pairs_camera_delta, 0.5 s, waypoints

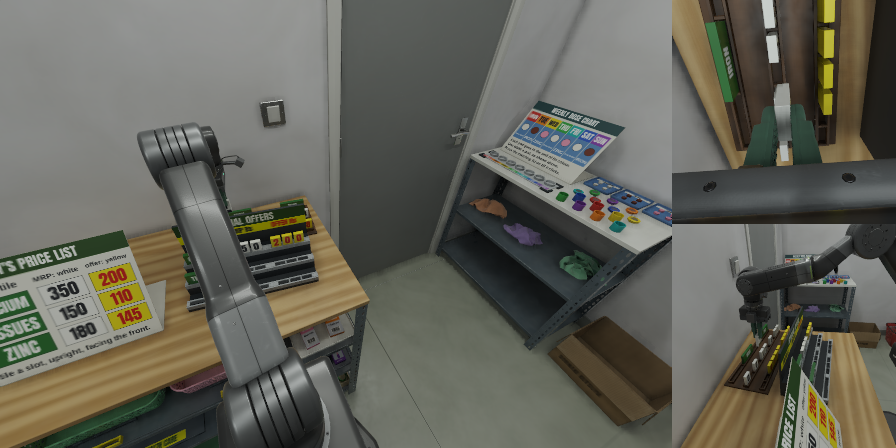R -394 -80 943, 0 75 66, 29 63 -72, 11. Base. Camera 734, 0 -75 -66

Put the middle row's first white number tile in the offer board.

position x=+32 y=-8 z=-133 rotation rx=-0.1 ry=+0.0 rz=-0.1 grip=-11 | base forward=+0 left=+0 turn_left=+0.0
